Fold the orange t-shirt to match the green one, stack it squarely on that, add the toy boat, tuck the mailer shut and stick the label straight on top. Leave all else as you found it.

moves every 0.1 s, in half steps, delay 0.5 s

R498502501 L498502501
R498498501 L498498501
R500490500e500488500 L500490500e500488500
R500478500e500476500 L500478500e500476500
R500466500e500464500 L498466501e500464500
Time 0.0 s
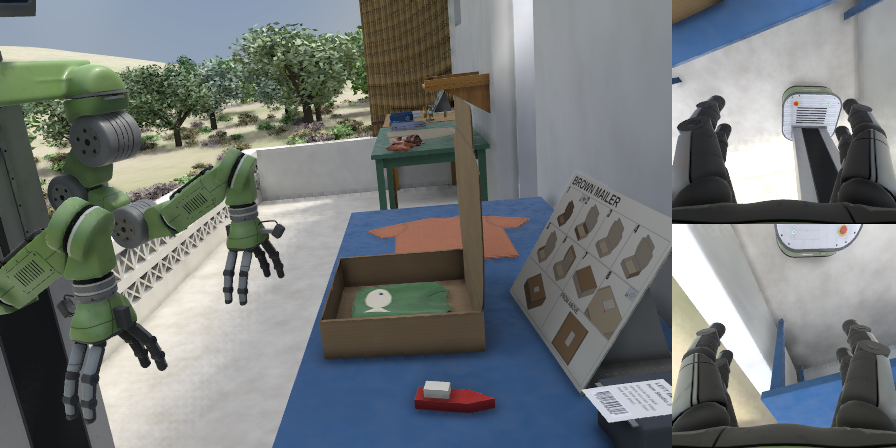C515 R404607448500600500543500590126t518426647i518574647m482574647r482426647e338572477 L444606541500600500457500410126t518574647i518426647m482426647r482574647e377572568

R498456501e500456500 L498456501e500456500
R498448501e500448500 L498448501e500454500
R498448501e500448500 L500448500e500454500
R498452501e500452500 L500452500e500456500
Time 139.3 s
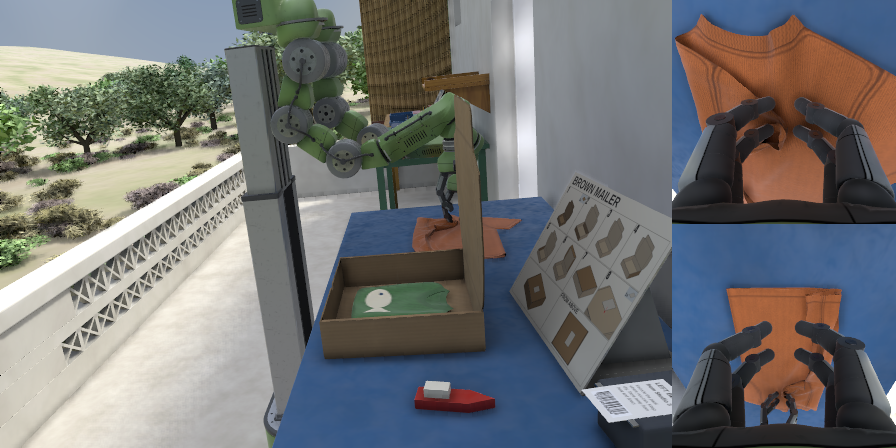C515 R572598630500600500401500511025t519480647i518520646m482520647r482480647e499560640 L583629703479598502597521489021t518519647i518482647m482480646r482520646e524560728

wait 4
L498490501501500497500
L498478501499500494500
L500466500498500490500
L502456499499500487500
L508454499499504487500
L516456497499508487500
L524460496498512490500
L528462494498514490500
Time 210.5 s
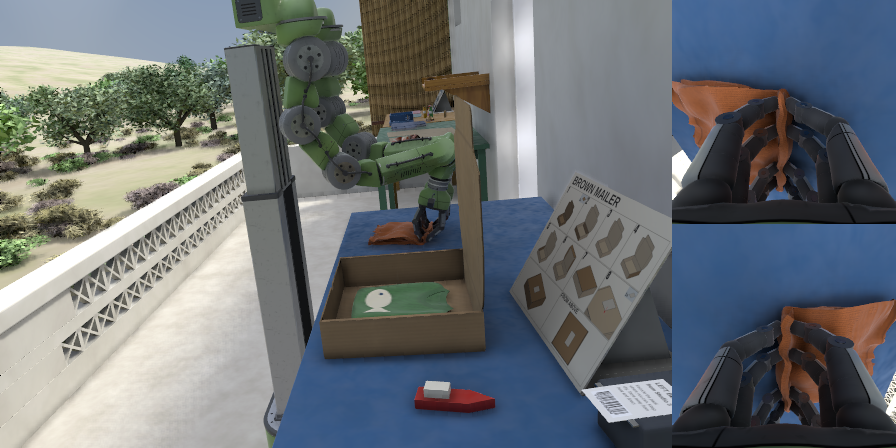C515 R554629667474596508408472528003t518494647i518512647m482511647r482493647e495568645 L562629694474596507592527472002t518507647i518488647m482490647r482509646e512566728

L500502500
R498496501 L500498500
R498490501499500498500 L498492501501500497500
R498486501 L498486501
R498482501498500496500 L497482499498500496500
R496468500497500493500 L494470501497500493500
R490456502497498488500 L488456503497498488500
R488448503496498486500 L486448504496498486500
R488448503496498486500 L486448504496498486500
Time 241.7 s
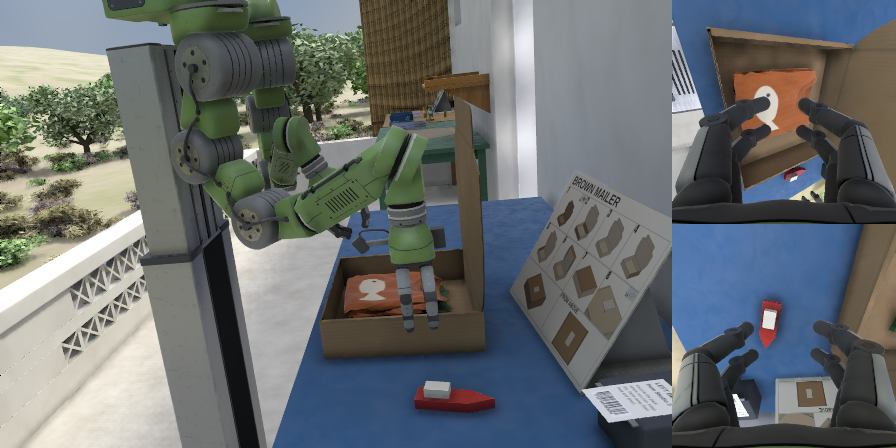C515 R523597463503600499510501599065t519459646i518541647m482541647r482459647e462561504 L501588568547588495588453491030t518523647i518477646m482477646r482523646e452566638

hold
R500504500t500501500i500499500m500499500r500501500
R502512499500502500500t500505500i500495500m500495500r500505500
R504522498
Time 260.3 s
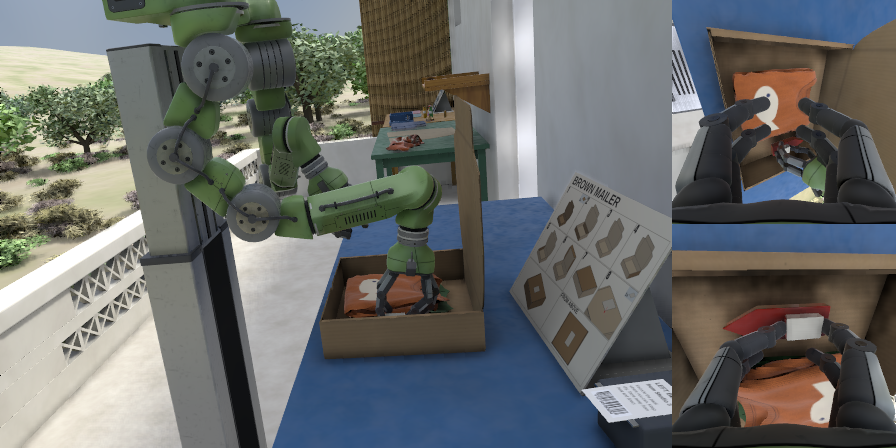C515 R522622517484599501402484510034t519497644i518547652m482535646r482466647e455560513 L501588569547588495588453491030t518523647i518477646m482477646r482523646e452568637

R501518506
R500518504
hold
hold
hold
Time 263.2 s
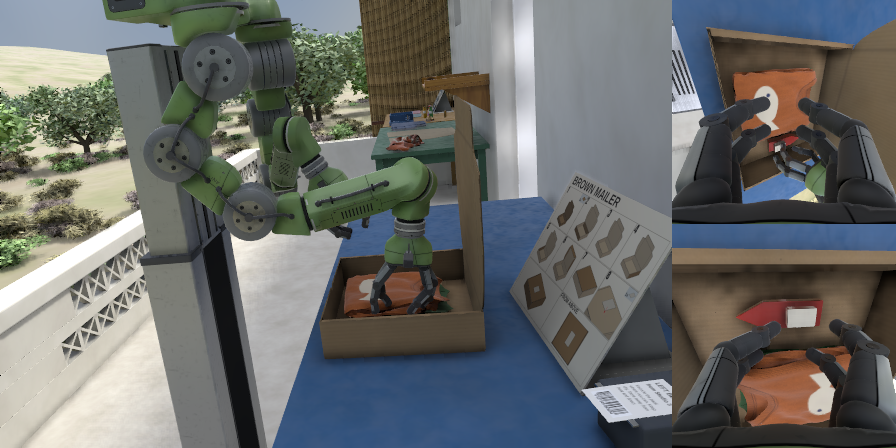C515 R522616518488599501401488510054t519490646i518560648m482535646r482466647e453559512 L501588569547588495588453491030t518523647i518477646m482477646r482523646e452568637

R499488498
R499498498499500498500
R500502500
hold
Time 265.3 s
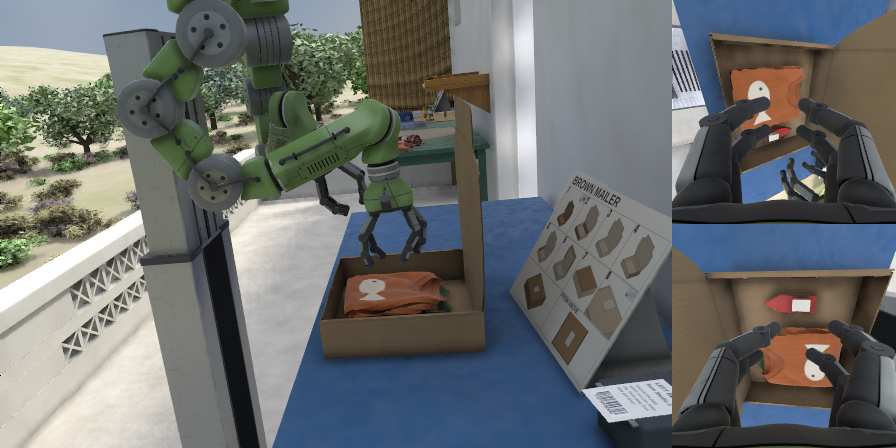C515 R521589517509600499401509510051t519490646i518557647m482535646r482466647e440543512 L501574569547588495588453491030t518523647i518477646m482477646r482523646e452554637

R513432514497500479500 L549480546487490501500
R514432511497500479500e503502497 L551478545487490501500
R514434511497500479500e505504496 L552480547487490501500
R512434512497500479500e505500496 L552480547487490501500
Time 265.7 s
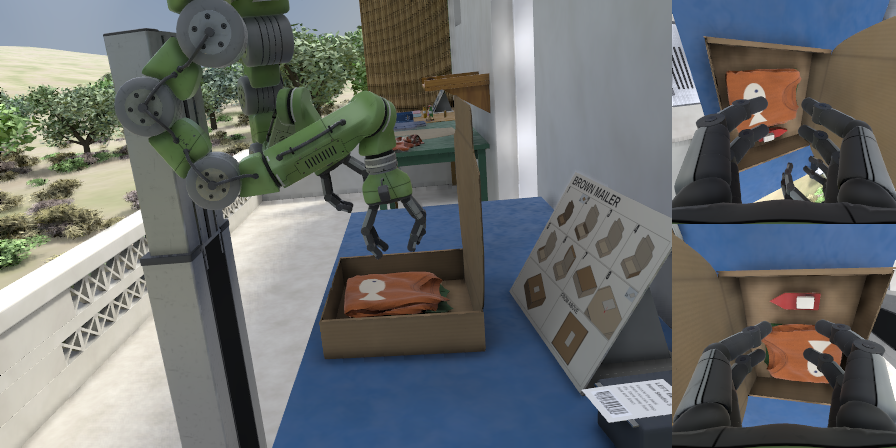C515 R522585517513599499401513510048t519479647i518543648m482532647r482468647e439542511 L504573571546588494588453494037t518527647i518474646m482474646r482526646e447553637

R512432512499500478500 L550480548487490501500
R513434514499500478500 L549482546486490502500
R515440515498500481500 L547488542483484505500
R519444513497500484500 L547490536478480510500
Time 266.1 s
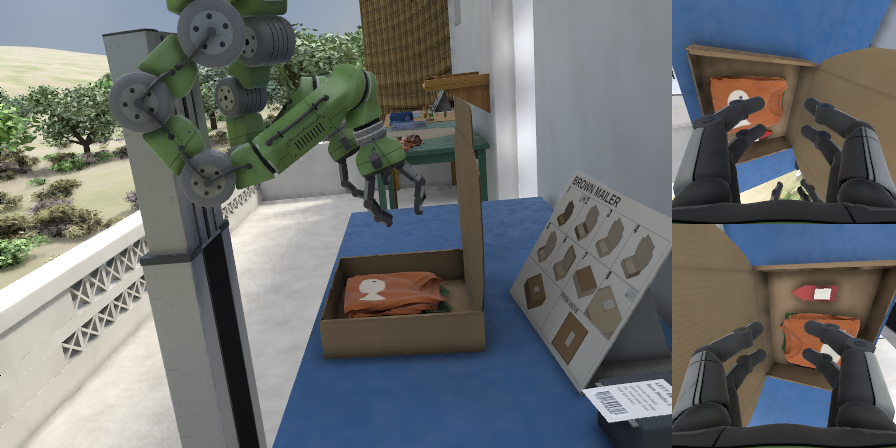C515 R525568520530595497405531509045t519470646i518531647m482530647r482470647e438541510 L516568582545588487589455505043t518530647i518470646m482470646r482530646e436553629

R522444514499500483500 L548492534475478513500
R522444514500500485500 L548492534473478514500
R522444514500500485500 L546492534473478512500
R522444514497500484500 L543492533474478511500
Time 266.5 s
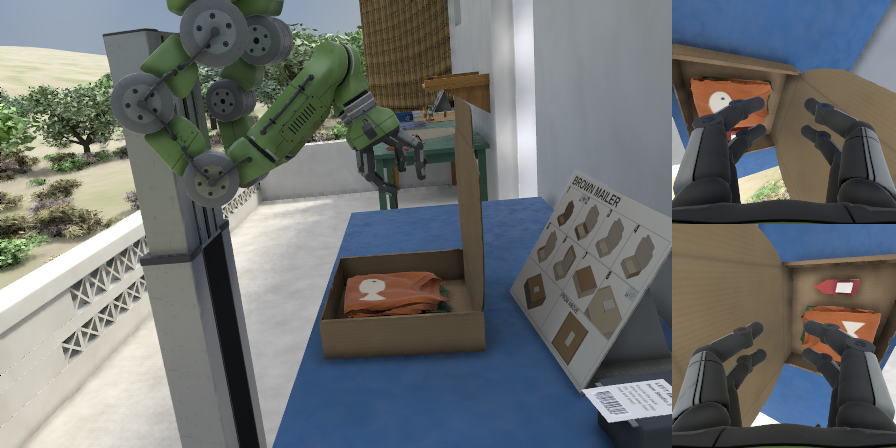C515 R528553523545589496411545509045t519470646i518531647m482530647r482470647e439541509 L526563591544588481590458516043t518530647i518470646m482470646r482530646e438554615

R520444515497500484500 L543492533475478513500
R520444515499500483500 L545492532475478513500
R520446515499500483500 L545492532474478511500
R522448514500500485500e534498518 L542494531476478511500
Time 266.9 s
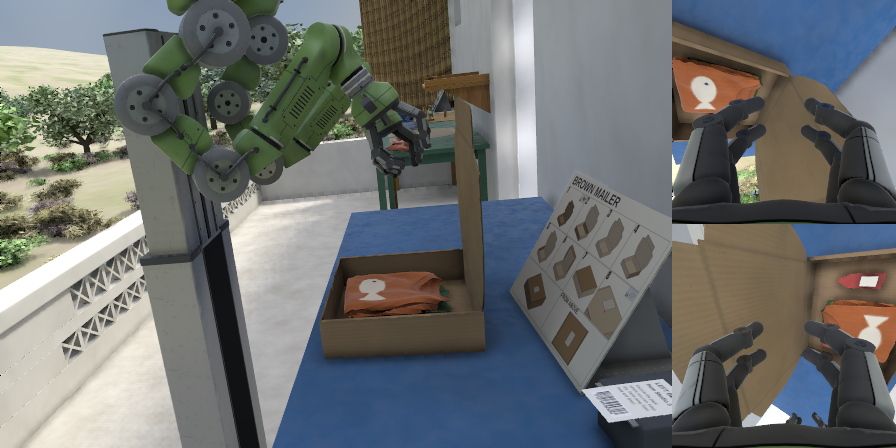C515 R533540526556583495417556508045t519470646i518530647m482530647r482470647e443539510 L537561598539587472589471535043t518530647i518470646m482470646r482530646e450552609

R526462510499500487500 L537496519484486507500
R531476506499500492500 L531498506
R532484503499500494500 L529498500
R531484501499502494500 L528498499
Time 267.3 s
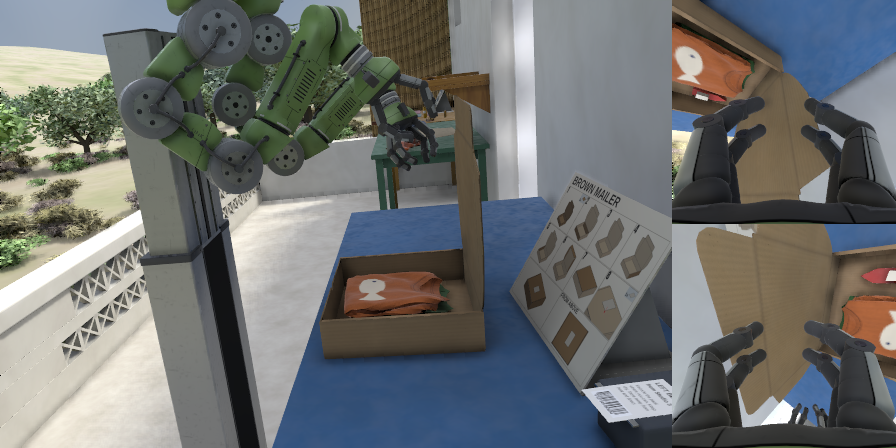C515 R538528529565576493425565507045t519470646i518530647m482530647r482470647e449536512 L546559605536585461584489553043t518530647i518470646m482470646r482530646e462548611

R531486501499502494500 L528500499
R532486503499500494500 L528500499
R532486503501500493500 L529502500
R530484504501502493500 L526500499
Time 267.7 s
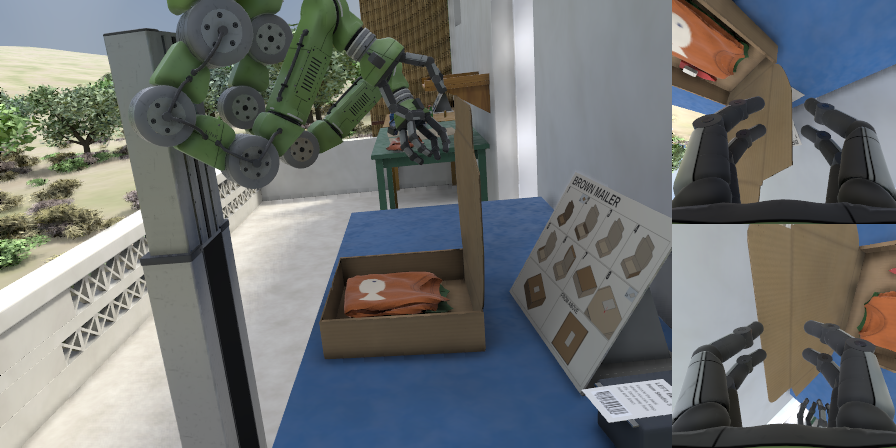C515 R544519531571570492431572507045t519470646i518530647m482530647r482470647e456536515 L555558609535582454578501562043t518530647i518470646m482470646r482530646e470545614

R517492503 L517500499
R504498500499500498500
hold
hold
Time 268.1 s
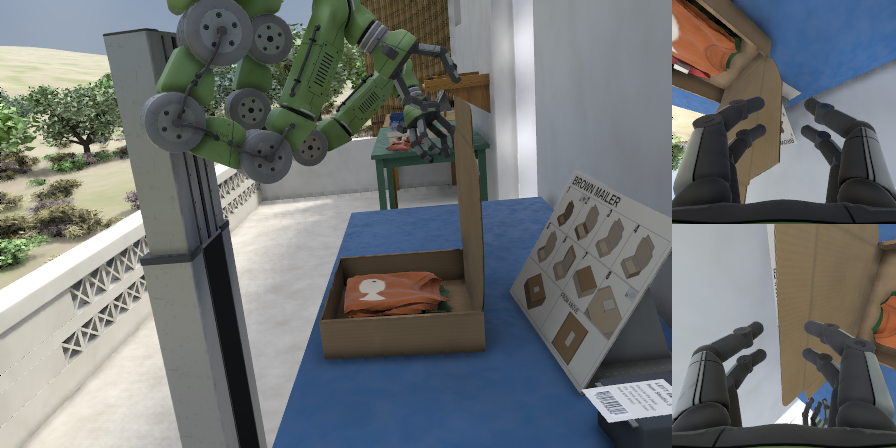C515 R551515532574567492433574507045t519470646i518530647m482530647r482470647e462535518 L561557609535582455578500562043t518530647i518470646m482470646r482530646e476545616

hold
hold
R502510499
R506520499
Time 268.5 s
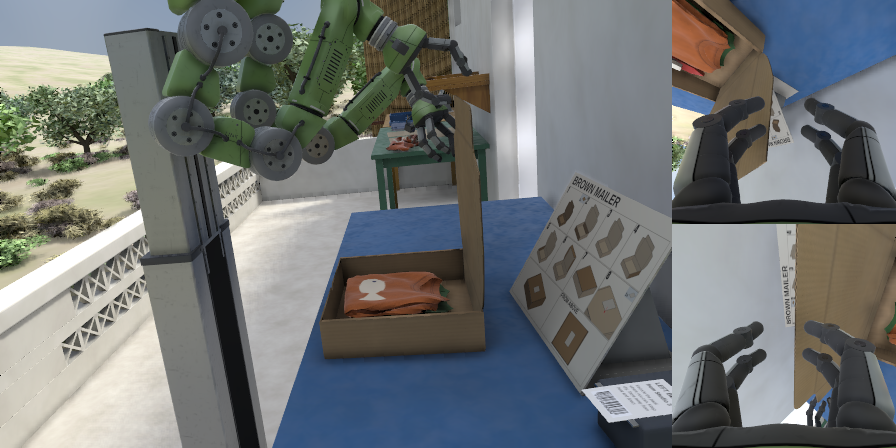C515 R555513532576565491436576508045t519470646i518530647m482530647r482470647e465534519 L565557609535582455578500562043t518530647i518470646m482470646r482530646e479544617

R513532499
R514540498
R508544499
R502544499
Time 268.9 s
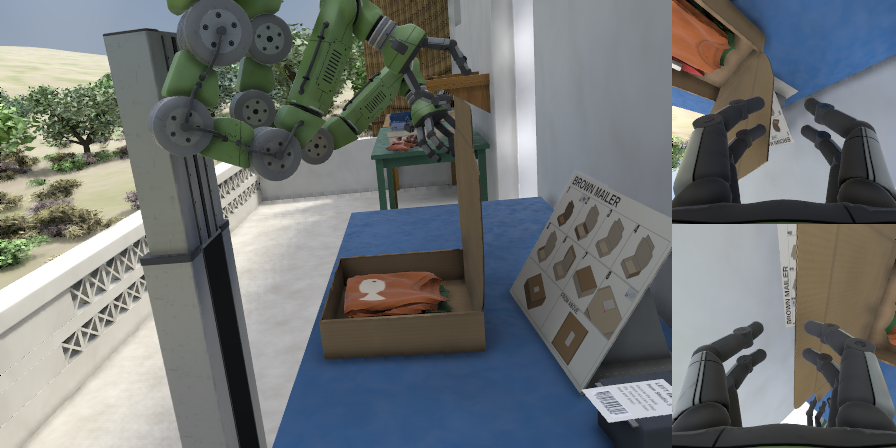C515 R555513532576565491436576508045t519470646i518530647m482530647r482470647e465534519 L565557609536582455578500562043t518530647i518470646m482470646r482530646e479545617

R497538499
R497528499
R497516499
hold
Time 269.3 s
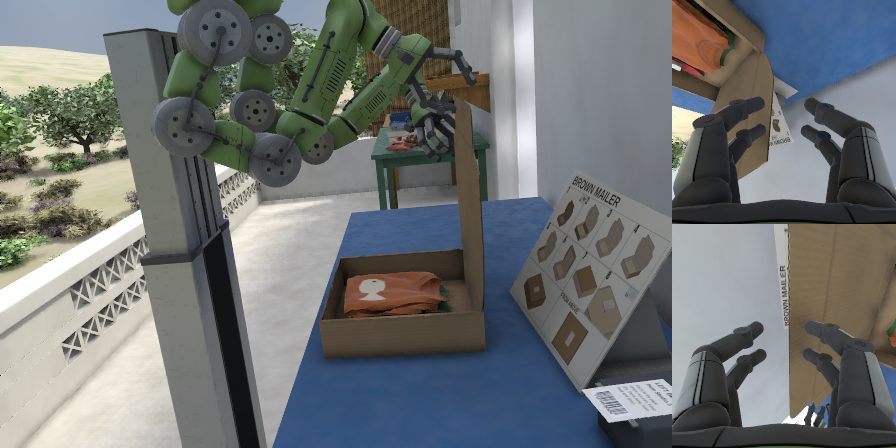C515 R558519532576565491436576508045t519470646i518530647m482530647r482470647e465538519 L565557609536582455578500562043t518530647i518470646m482470646r482530646e479545617

hold
hold
Rt500505500i500494500m500494500r500506500
Rt500511500i500489500m500489500r500511500
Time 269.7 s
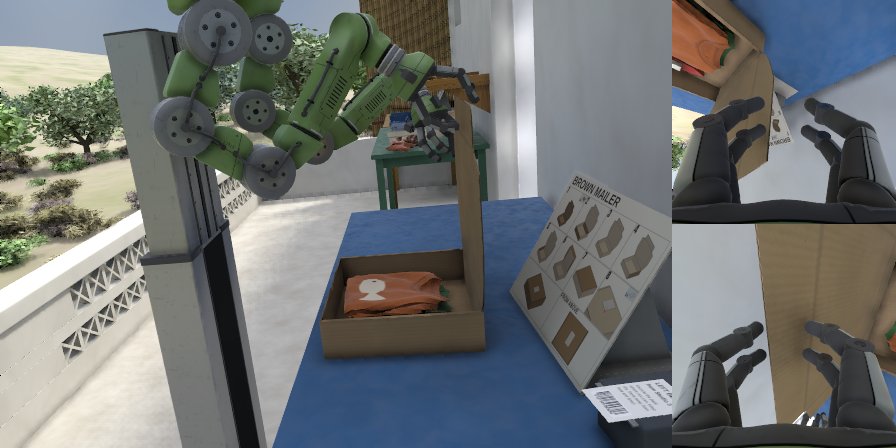C515 R558526532576565491436576508045t519470646i518530647m482530647r482470647e462542517 L565557609536582455578500562043t518530647i518470646m482470646r482530646e479545617

Rt500512500i500488500m500488500r500512500
Rt500512500i500488500m500488500r500512500
Rt500503499i500494498m500495498r500505498
Rt500510496i500485494m500485494r500515494
Rt500517492i500475488m500475488r500523489
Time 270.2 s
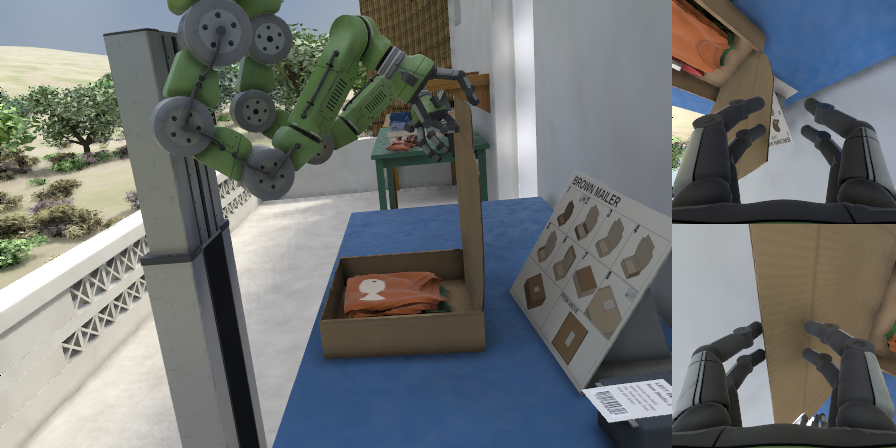C515 R558527532576565491436576508043t519471646i518529647m482529647r482471647e461542517 L565557609536582455578500562043t518530647i518470646m482470646r482530646e479545617

Rt500522490i500472486m500472486r500527486
Rt500518491i500477488m500476488
Rt500513494m500478489
Ri500480490m500479490
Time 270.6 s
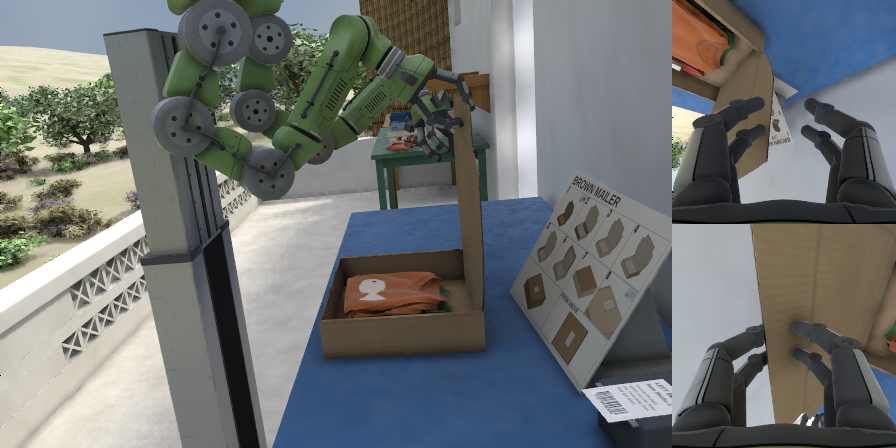C515 R558527532576565491436576508019t519483647i518518647m482518647r482483647e461542517 L565557609536582455578500562043t518530647i518470646m482470646r482530646e479545617

hold
R498500501
R496500502
R496500500
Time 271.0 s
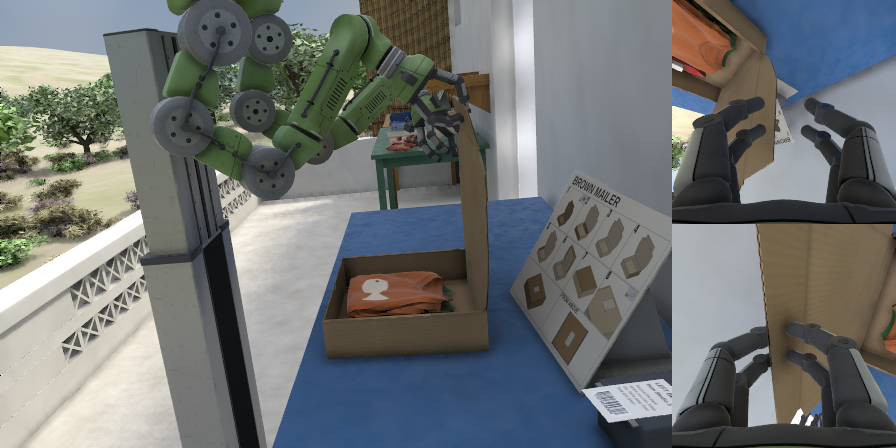C515 R558527532575565491435576507003t519491643i518510643m482510643r482491643e462542517 L565557609536582455578500562043t518530647i518470646m482470646r482530646e479545617

R496500500
R494500501
R494500501r500523487
hold
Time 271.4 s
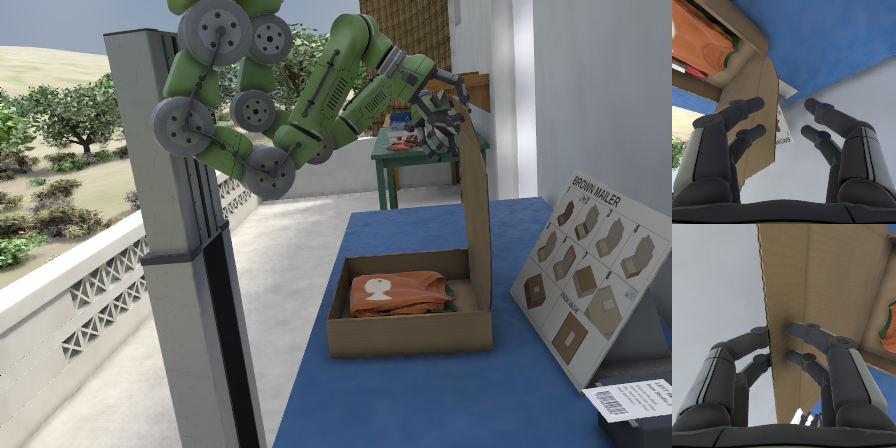C515 R558527532575566491435575508003t519491643i518509643m482509643r482491643e462542517 L565557609536582455578500562043t518530647i518470646m482470646r482530646e479545617

hold
hold
R491502500499500487500
R487506499497500477500
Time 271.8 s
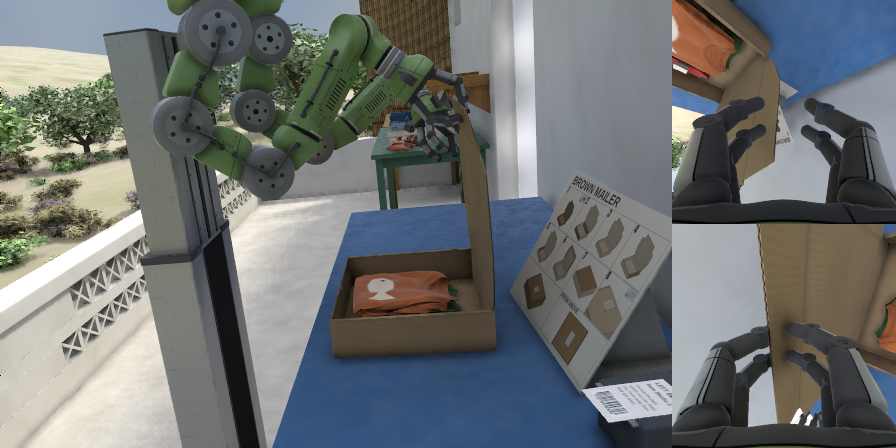C515 R557527532575566491435576508002t519491643i518509643m482509643r482491643e461542517 L565557609536582455578500562043t518530647i518470646m482470646r482530646e479545617

R483506501495500469500i500481490m500480490r500523485
R483508501495500465500
R483508501497500464500
R485510500497500464500
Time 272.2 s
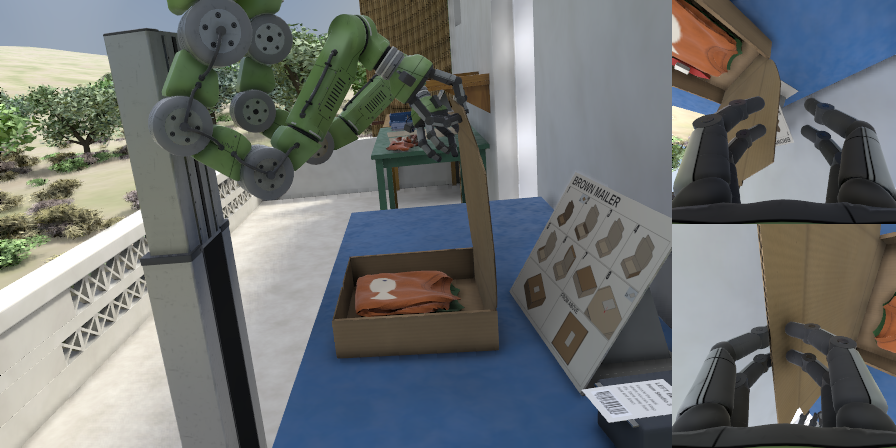C515 R557527532575565491435576508002t519491643i518509643m482509644r482492643e461542517 L565557609536582455578500562043t518530647i518470646m482470646r482530646e479545617

R485510500496500462500t500511494i500482491m500481491
R486512502496500462500
R486512502495500465500
R487512501496500467500
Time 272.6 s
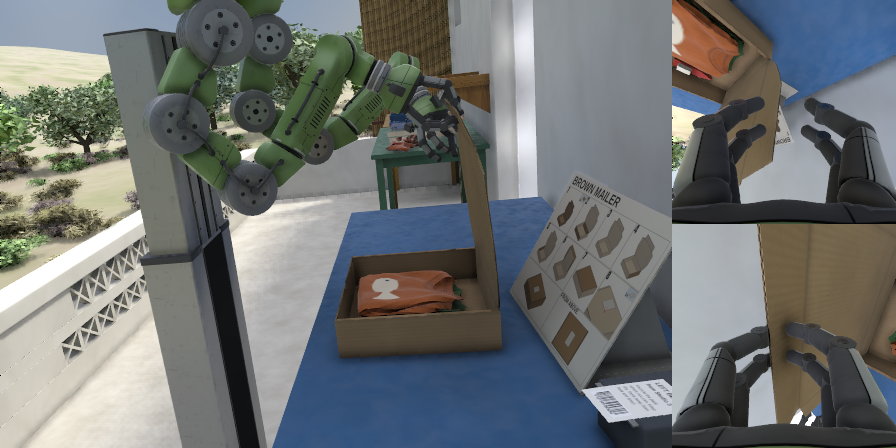C515 R554528532586551490449586505003t519491644i518509643m482510643r482491644e451549513 L565557609536582455578500562043t518530647i518470646m482470646r482530646e479545617

R489512500498500475500
R490510502498500481500t500512494r500524484
R490510502498500486500
R491512500499500487500
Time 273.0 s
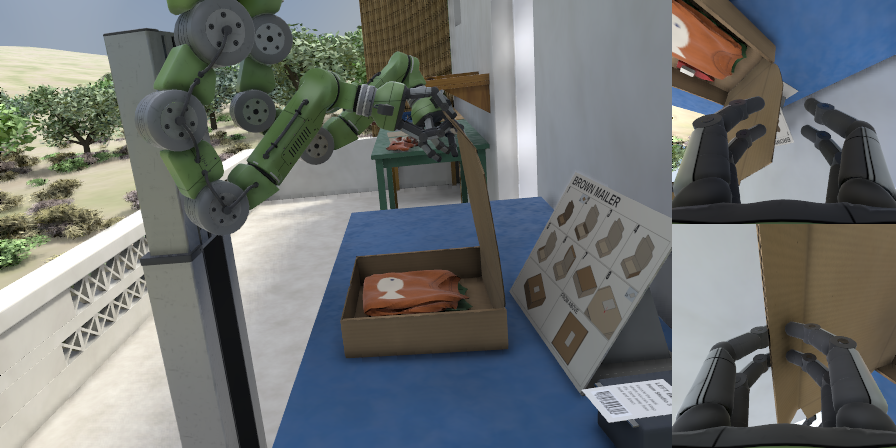C515 R552529533595529489471596504003t519490644i518509643m482510644r482491644e438554505 L565557609536582455578500562043t518530647i518470646m482470646r482530646e479545617

hold
R497504499
hold
R500502500498500496500r500525483
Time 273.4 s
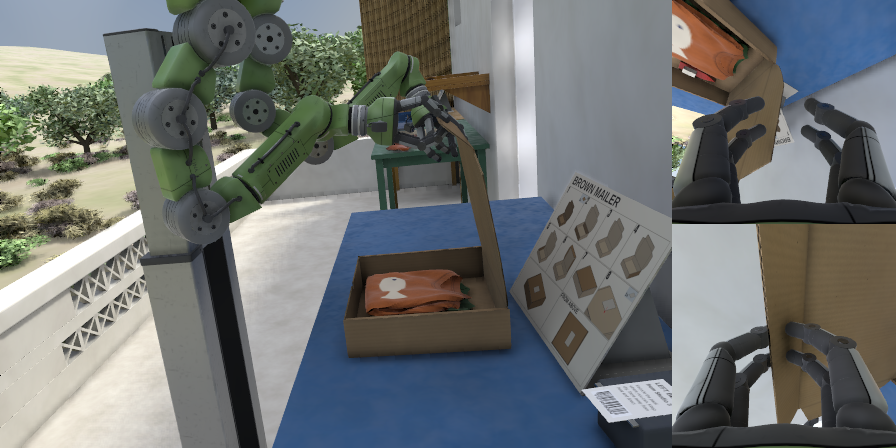C515 R549531533599513489487599502003t519490644i518509643m482510644r482491643e431555498 L565557609536582455578500562043t518530647i518470646m482470646r482530646e479545617

hold
hold
hold
R498506501499500494500
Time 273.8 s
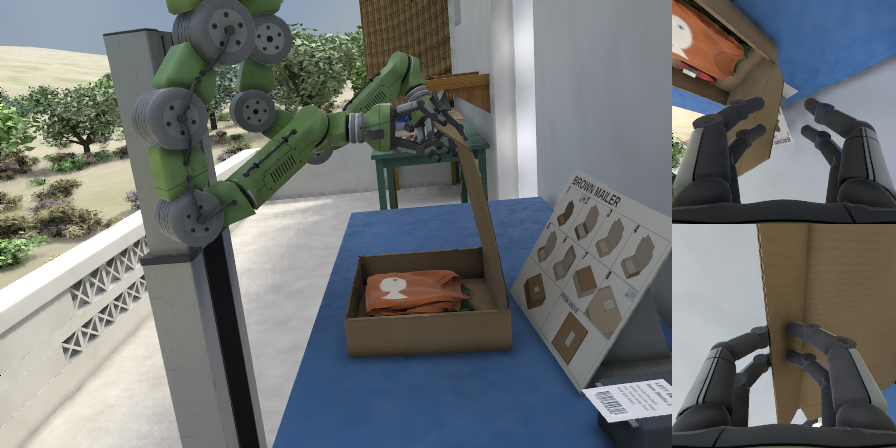C515 R548533533599509489492600501003t519491644i518509643m482510644r482492643e429555496 L565557609536582455578500562043t518530647i518470646m482470646r482530646e479545617

R496510502500500489500
R496512502500500489500
R500514500498500490500t500510495i500483492m500482492r500525483
R502514499498500490500
R503516501499500492500i500484493m500483492
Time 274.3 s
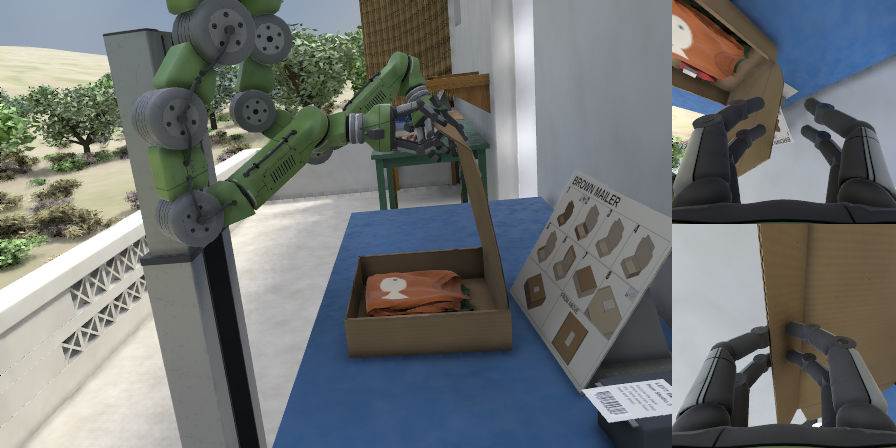C515 R548533533599508489492600501003t519491644i518509643m482509644r482492643e429555496 L565557609536582455578500562043t518530647i518470646m482470646r482530646e479545617

R504516500499500492500m500484492
R504518500499500492500t500509496i500485494m500485493
R506518499499500492500t500508496i500486493r500523484 L500502500
R506518499499500492500i500487494r500523485
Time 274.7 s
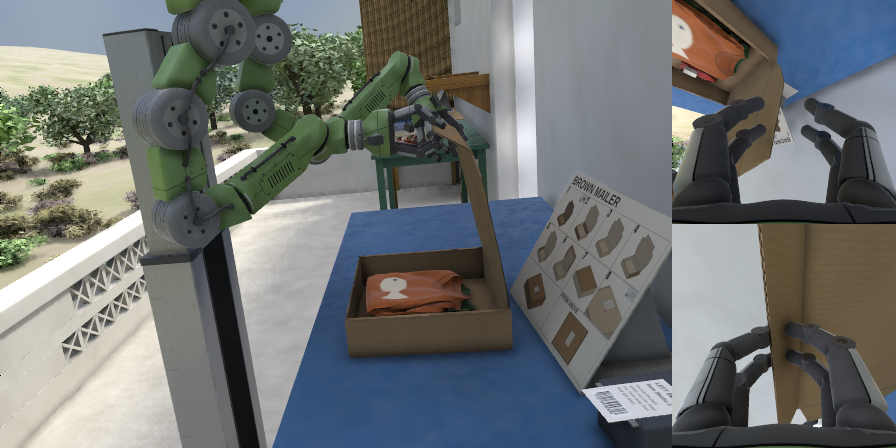C515 R547534533599502489498600501001t519491643i518509643m482509643r482492643e427555495 L565557609536582455578500562043t518530647i518470646m482470646r482530646e479545617

R506520499499500492500t500507497i500488494m500487494r500521486
R506522499497500493500t500506497m500488494
R508520499497500493500i500489495m500488495
R508520499498500495500r500521487
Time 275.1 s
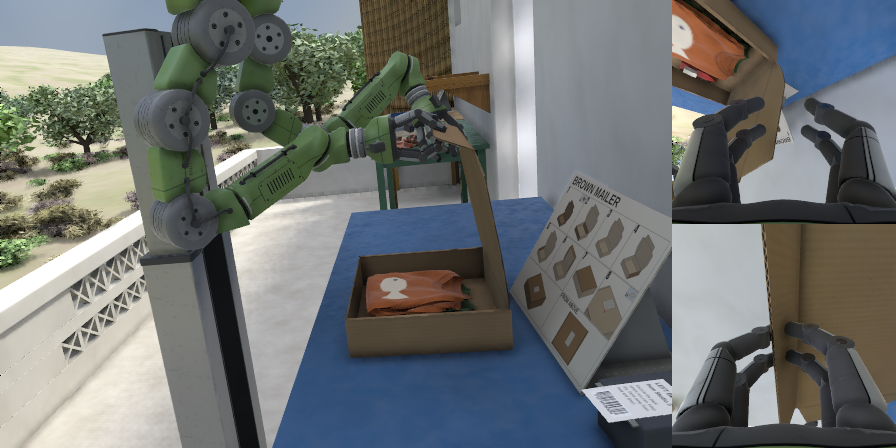C515 R548536533599497489503600500000t519492643i518508644m482508643r482493642e427555494 L565557609536582455578500562043t518530647i518470646m482470646r482530646e479545617

R508520499499500494500
R508522499499500494500i500488494m500487494
R508520499497500493500
R510520498497500493500t500505498
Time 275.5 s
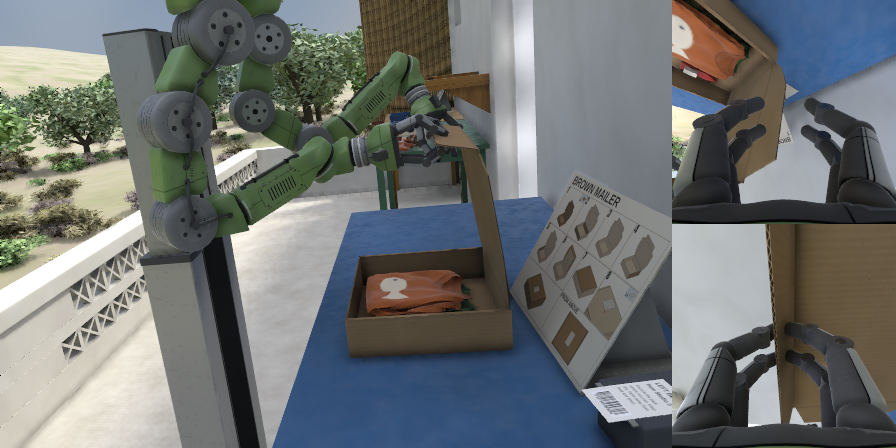C515 R549538533599490488510600499000t519492643i518507643m482508643r482493641e426556495 L565557609536582455578500562043t518530647i518470646m482470646r482530646e479545617

R510520498499500494500m500488494
R510522498499500494500
R510520498498500495500
R513520499498500495500
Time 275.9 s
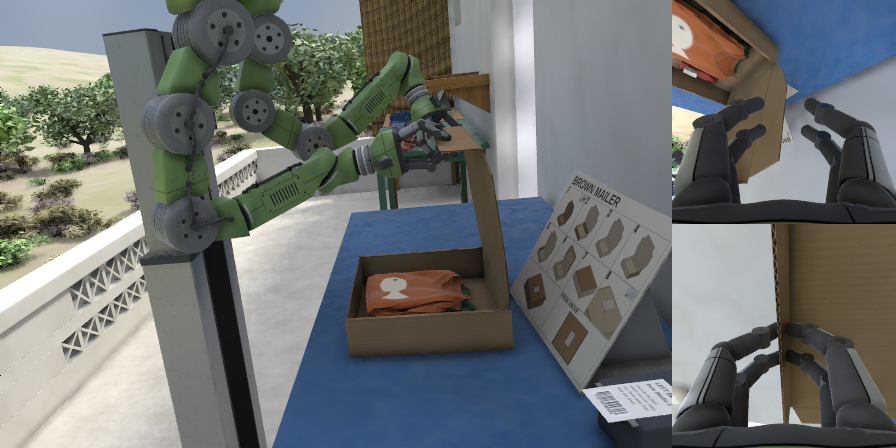C515 R550540533598485488515599499000t519493642i518507643m482507644r482493641e427557496 L565557609536582455578500562043t518530647i518470646m482470646r482530646e479545617

R513520499498500495500
R511520500498500495500
R506516499
Rt500504499
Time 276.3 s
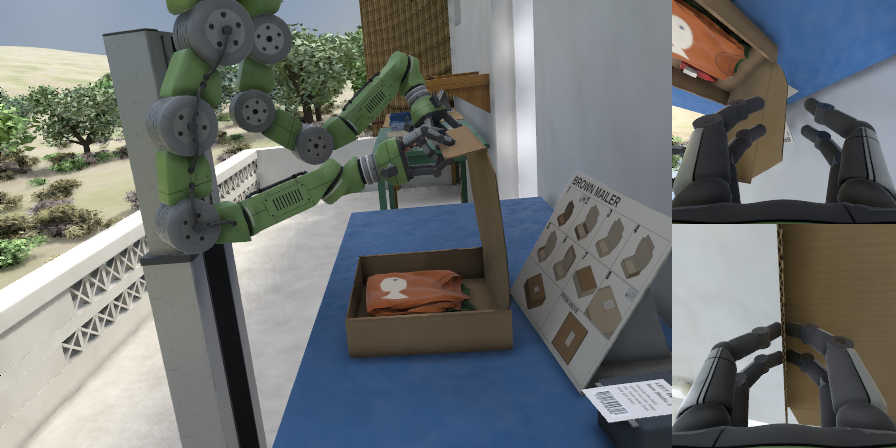C515 R552542533597479489521598498000t519493642i518507643m482507644r482494641e427558498 L565557609536582455578500562043t518530647i518470646m482470646r482530646e479545617

R502510499r500519489
Rm500487493
Rt500503499
Rt500502499i500492496m500491496r500513493
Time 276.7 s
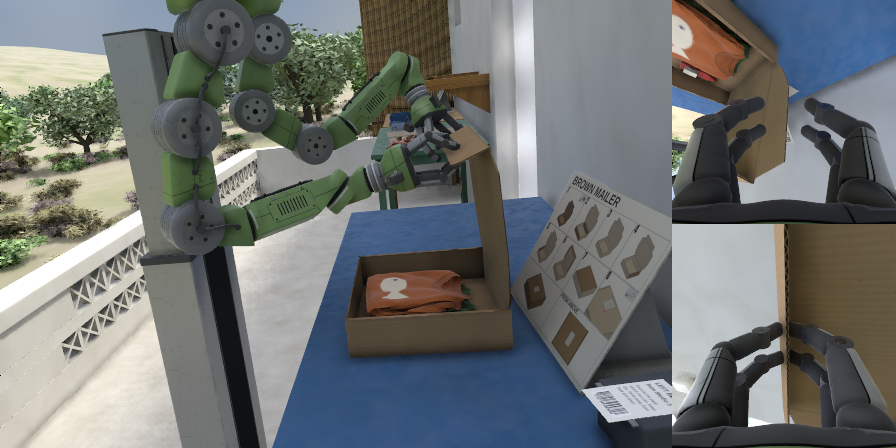C515 R554545533596474489526597497000t519493642i518507644m482507644r482494640e429559500 L565557609536582455578500562043t518530647i518470646m482470646r482530646e479545617

R500508500t500501500i500497499m500497499r500504498
R498506501499500503500t500499500i500501500m500501500r500499500
R497502499501500506500t500499500i500501500m500501500r500499500
R497500499501500506500t500499500i500502500m500502500r500499500
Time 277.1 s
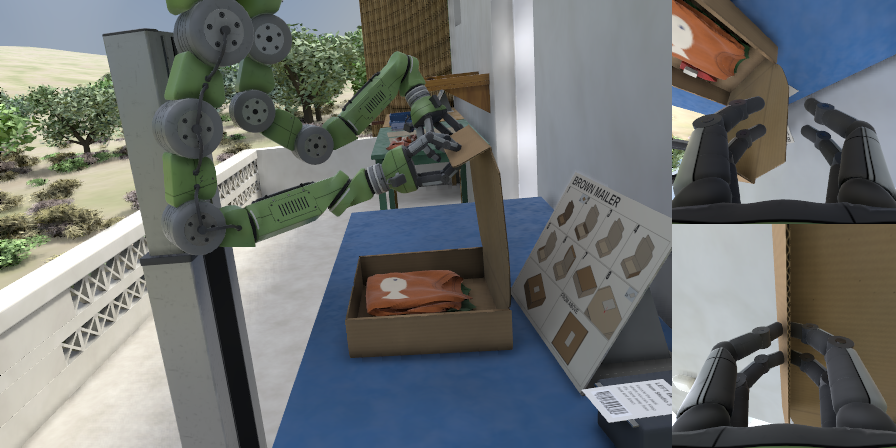C515 R555545533596474489526597497000t519493642i518507644m482507644r482494640e429560500 L565557609536582455578500562043t518530647i518470646m482470646r482530646e479545617

R496500500501500506500t500499499i500503500m500503500r500500499
R496502500501500506500t500494501i500509501m500509501r500494501
R497500499501500508500t500484502i500516502m500516502r500484503
R497500499501500506500t500475502i500521502m500521502r500474503
R498500501500500504500t500474501i500519502m500519502r500472502
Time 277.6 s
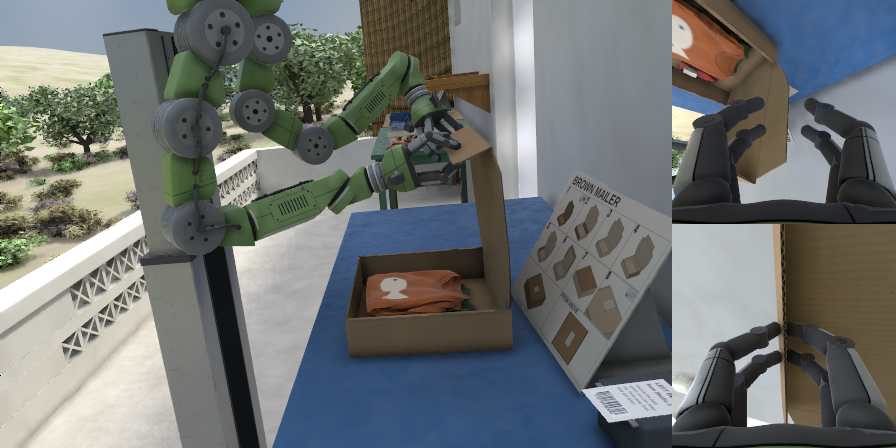C515 R555545533596476489524597498002t519490643i518508644m482508644r482490642e429559500 L565557609536582455578500562043t518530647i518470646m482470646r482530646e479545617

R498500501500500504500t499480500m500513501r500477501
Rt499488499r500488500
Rt499496500i500503500r500504501
Rt500501500r500511500
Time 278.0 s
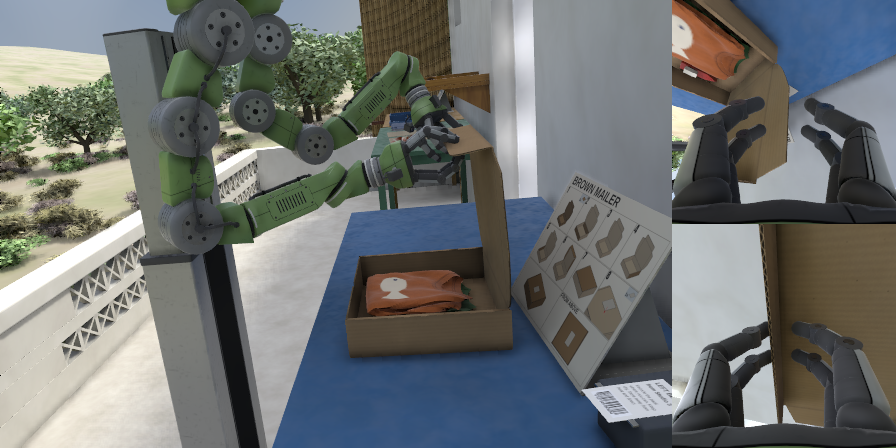C515 R554544533597481489519598498026t519477645i518520645m482519645r482477645e428559499 L565557609536582455578500562043t518530647i518470646m482470646r482530646e479545617

Rt500505501
Rt501507501r500506500
Rt500508500i500487498m500488498r500511499
Rt500517498i500474493m500475493r500524495
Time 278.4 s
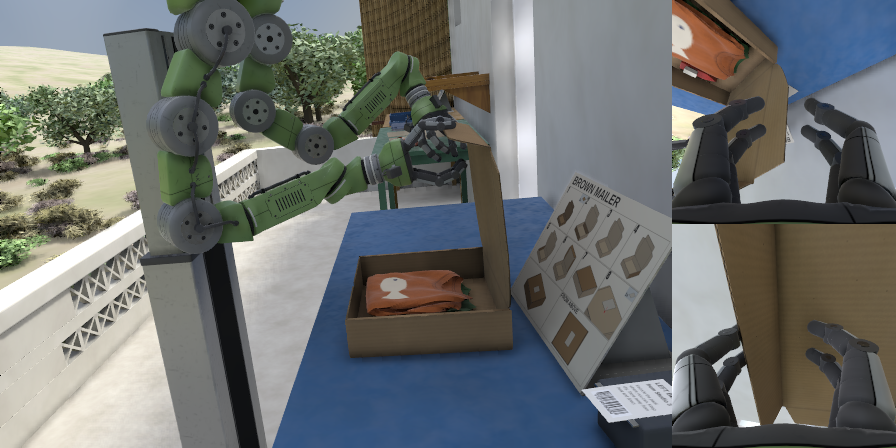C515 R554544533598483489517599498065t518453646i518534647m482535647r482453646e428558498 L565557609536582455578500562043t518530647i518470646m482470646r482530646e479545617

Rt500523496i500466489m500466489r500533491
Rt500514498i500481494m500480494r500523494
R499504498t500493502i500523505m500522505r500488502
Ri500530508m500530508r500478504
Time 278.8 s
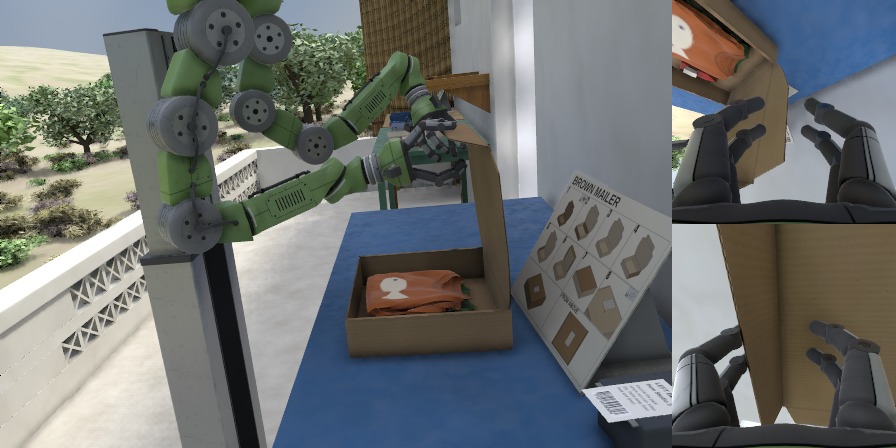C515 R554544533598483489517599498063t518456646i518536647m482535647r482461647e428558498 L565557609536582455578500562043t518530647i518470646m482470646r482530646e479545617

Rr500477504
Rr500486501
Rr500499500
Rr500505499
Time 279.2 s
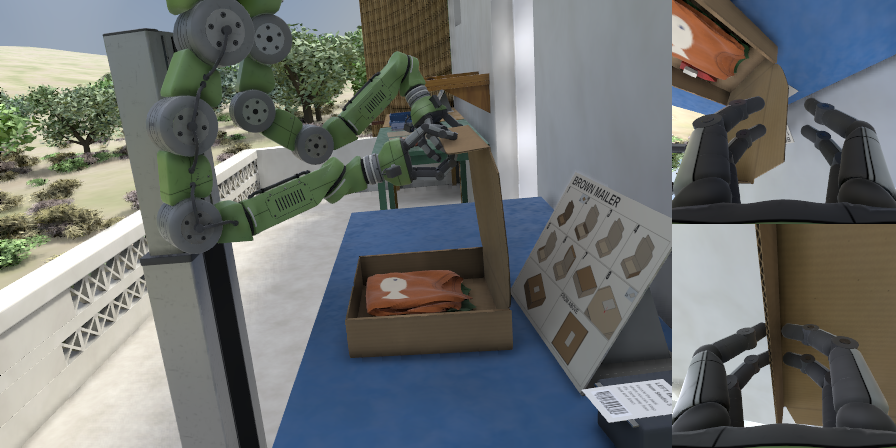C515 R554543533598483489517598498014t518476644i518506639m482506639r482482643e428558498 L565557609536582455578500562043t518530647i518470646m482470646r482530646e479545617

R497498499502502504500r500507499
R497494499502502510500r500505500
R496488500502500519500
R494480501503500527500t501501500
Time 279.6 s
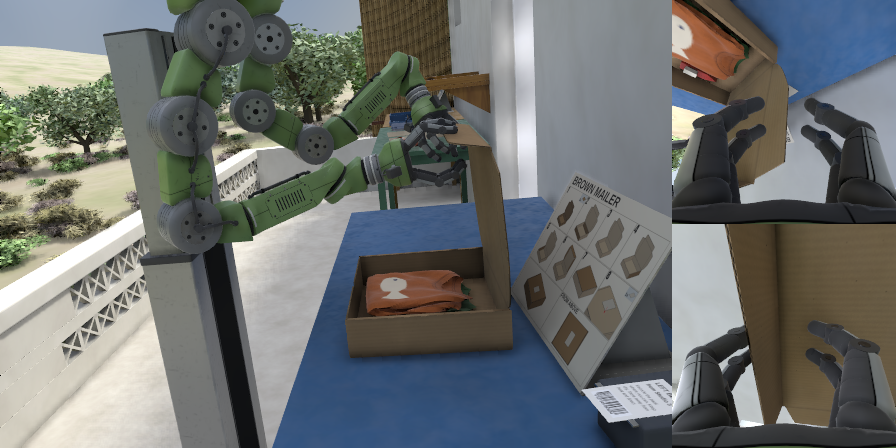C515 R554544533598483489517599498056t518463647i518535646m482535646r482457647e427558498 L565557609536582455578500562043t518530647i518470646m482470646r482530646e479545617

R496476500503500531500
R498476501503498531500t500501500
R498482501503498527500
R498488501503500521500
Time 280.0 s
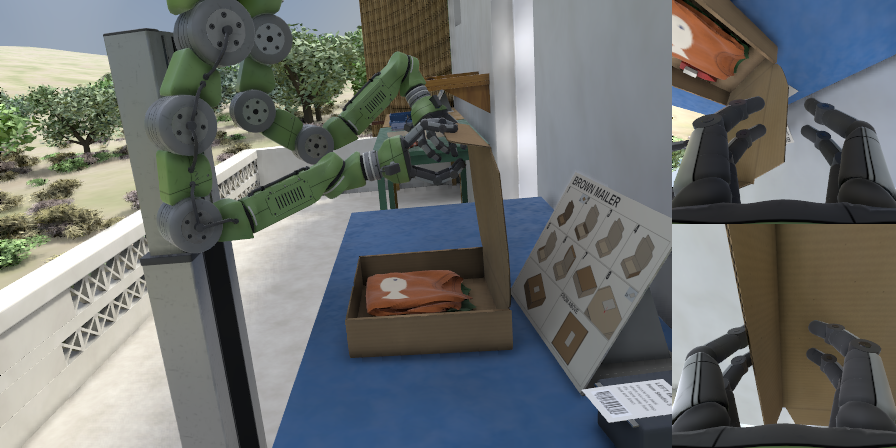C515 R554543532599488488512599499056t518463647i518535646m482536646r482463646e428558498 L565557609536582455578500562043t518530647i518470646m482470646r482530646e479545617

R500492500501500513500
hold
hold
hold
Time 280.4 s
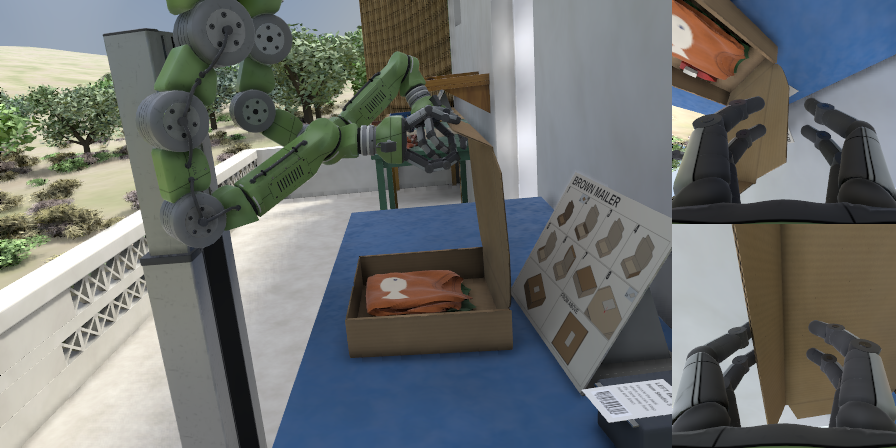C515 R553538532599510489490599501056t519464647i518536646m482536646r482464647e429556499 L565557609536582455578500562043t518530647i518470646m482470646r482530646e479545617

R498502501
hold
hold
hold
